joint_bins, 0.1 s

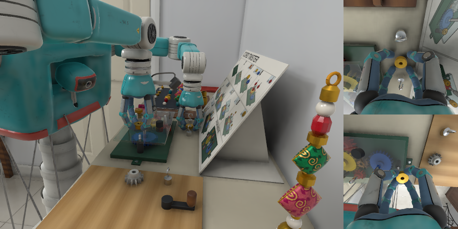R joints 97 51 -77 118 101 -84 -151, 381 -122 98, 0 0 -100, -54 -84 0, 19, tips 0 -14 122, 18 0 123, 0 18 123, -14 0 122. L joints 85 40 -76 96 -92 85 127, 469 109 14, 0 0 -100, 59 81 0, 39, tips 0 27 123, 26 0 123, 0 -26 123, -26 0 123. Torso joints 335. Base. Camera 595 -604 314, -24 91 -34, 96 27 3

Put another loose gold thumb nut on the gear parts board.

126 139 126 130 128 129 156 8 128 127 128 128 128 128 128 128 128 128 128 128 128 128 128 128 128 128 128 79 128 128 128 128 128 128 128 128 128 128 128 128 128 128 128 128
